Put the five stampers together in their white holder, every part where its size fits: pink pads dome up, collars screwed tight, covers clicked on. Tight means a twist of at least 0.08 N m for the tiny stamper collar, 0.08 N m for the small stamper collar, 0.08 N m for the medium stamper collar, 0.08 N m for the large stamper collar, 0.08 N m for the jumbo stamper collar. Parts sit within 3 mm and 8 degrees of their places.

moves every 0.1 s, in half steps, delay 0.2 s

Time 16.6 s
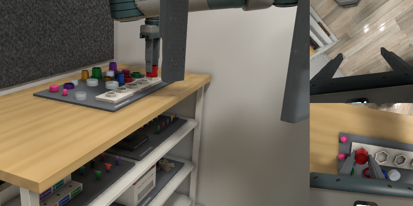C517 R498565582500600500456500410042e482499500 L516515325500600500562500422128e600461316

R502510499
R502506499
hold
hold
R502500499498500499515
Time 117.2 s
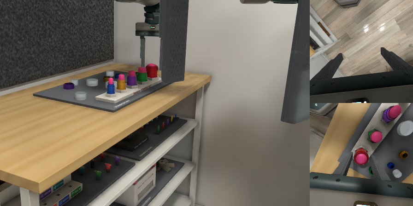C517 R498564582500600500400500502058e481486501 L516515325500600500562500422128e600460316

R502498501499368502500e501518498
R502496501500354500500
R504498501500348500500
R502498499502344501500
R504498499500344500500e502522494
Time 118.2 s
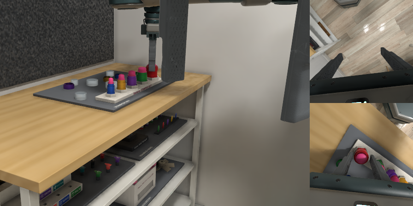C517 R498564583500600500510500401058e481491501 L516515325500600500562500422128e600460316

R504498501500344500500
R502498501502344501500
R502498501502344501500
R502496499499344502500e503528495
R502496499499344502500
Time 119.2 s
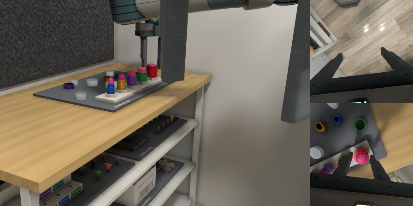C517 R498564583500600500582500558058e482501500 L516515325500600500562500422128e600460316

R504498499499458502460
R502498501500482500490
R502498501500500500490
R502498501500540500490
R502498499500586500500
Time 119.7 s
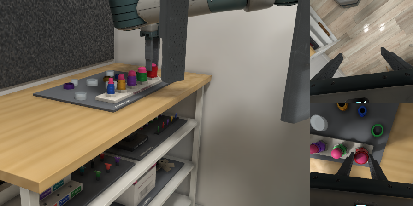C517 R498564583500600500541500591047e483504501 L516515325500600500562500422128e600460316

R502498499500624500500
R502498499500644500500
R502498499500650500500e495472495
R502498499500654500500
R502498499500654500500
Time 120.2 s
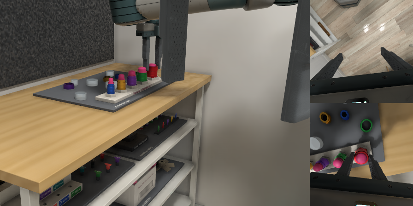C517 R498564583500600500575500566047e482500500 L516515325500600500562500422128e600460316

R502498499498654499500e497478497
R502498499498654499500
R502498499498654499500
R502498499498654499500
R502498499498654499500
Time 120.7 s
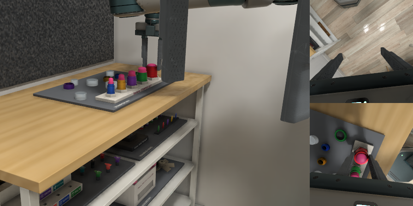C517 R498564583500600500592500461047e481495500 L516515325500600500562500422128e600460316

R502498499498656499500e498482499
R502498499498656501500
R502498499499656502500
R502498499499654502500
R502498499498654499500
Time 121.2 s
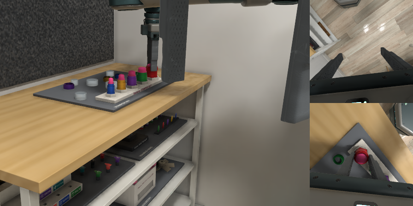C517 R498564583500600500514500401047e481491500 L516515325500600500562500422128e600460316

R502498499498654501500e499488502
R502498501498654501500
R502498501498652501500
R502498501498634499500
R502498499500610500500
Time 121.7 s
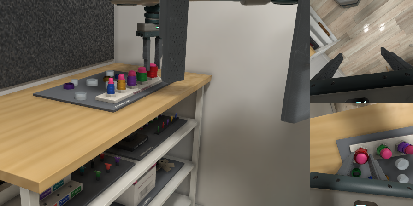C517 R498564583500600500422500437047e481488501 L516515325500600500562500422128e600460316

R502498499500572500500
hold
hold
hold
hold
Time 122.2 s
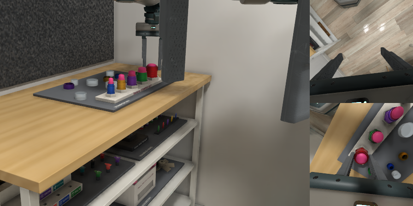C517 R498564583500600500400500500047e481486501 L516515325500600500562500422128e600460316

hold
R502498501499502502514
R502498501499502502511
hold
R502498499500500500500
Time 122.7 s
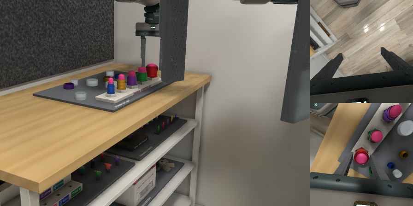C517 R498564583500600500400500503059e481486501 L516515325500600500562500422128e600460316

R502498499500498500500
R502498499500482500500
R502498501500460500500
R502498501500424500500
R502498501500390500500e500518492
R502498501500366500500
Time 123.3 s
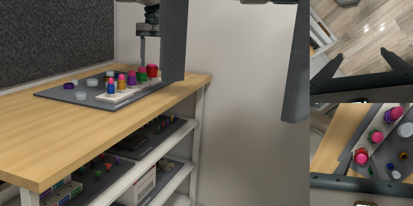C517 R498564582500600500400500496058e481486501 L516515325500600500562500422128e600460316

R502498499502354501500
R502498499502350501500
R504496499502350501500
R502496501500348500500e501520496
R502496501500348500500
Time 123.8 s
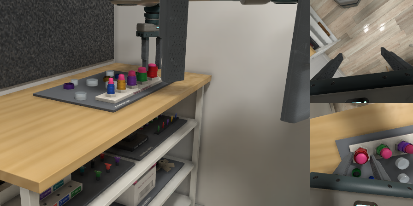C517 R498564582500600500436500424058e481488501 L516515325500600500562500422128e600460316

R502498501500348500500
R504498501500348500500
R504498499500348500500e502526492
R502498499500348500500
R502498499499348502500
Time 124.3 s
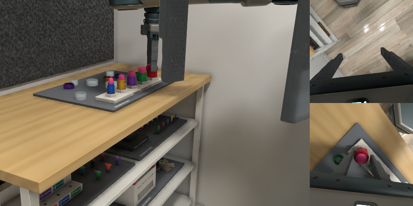C517 R498564583500600500530500405058e481491500 L516515325500600500562500422128e600460316

R502498501499348502500
R502498501499348502500e503526497
R502498501501348502500
R502498501502348501500
R502498499502348501500
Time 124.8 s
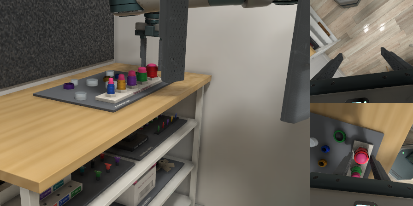C517 R498564582500600500597500475058e481496501 L516515325500600500562500422128e600460316

R502498501500348500500e505534495
R502498499500350500500
R502498501500368500500
R502498499499394502485
R504496499499430502500
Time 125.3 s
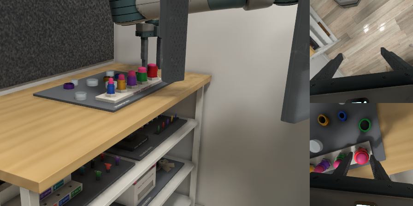C517 R498564583500600500572500569058e482502500 L516515325500600500562500422128e600460316

hold
R502498499500484500500
R502498499500500500500
R502498499500540500500
R502498499500586500500e497486495
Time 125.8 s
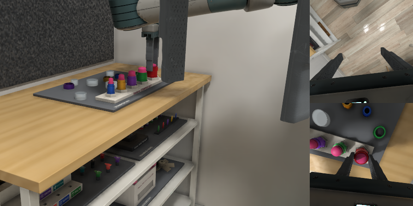C517 R498564583499600500532500595047e483504500 L516515325500600500562500422128e600460316

R502498501498624499500
R502498501498642499500
R502498501498650499500
R502498499500652500500e495474495
R502498499500654500500
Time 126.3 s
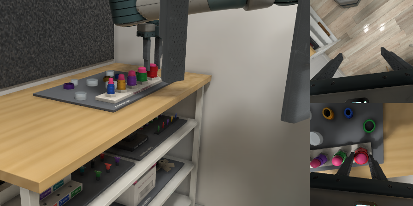C517 R498564583500600500575500566047e482501500 L516515325500600500562500422128e600460316

R502498499500654500500
R502498499500654500500
R502498499500654500500e497478495
R502498499498654499500
R502498499498654499500
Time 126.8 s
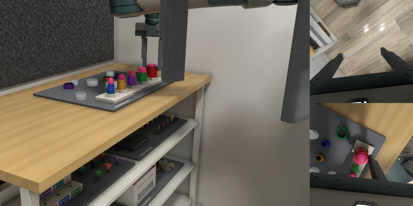C517 R498564583500600500596500471047e481495500 L516515325500600500562500422128e600460316

R502498499498654499500
R502498499500654500500e499484498
R502498499500656500500
R502498499499656502500
R502498501498654501500
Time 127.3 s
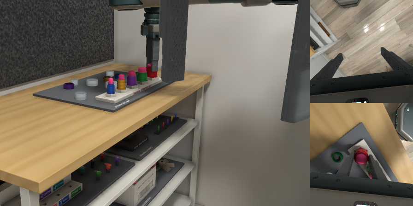C517 R498564583500600500525500403047e481491500 L516515325500600500562500422128e600460316

R502498501498652501500e499488502
R502498501498634499500
R502498499500610500500
R502498499500572500500
hold
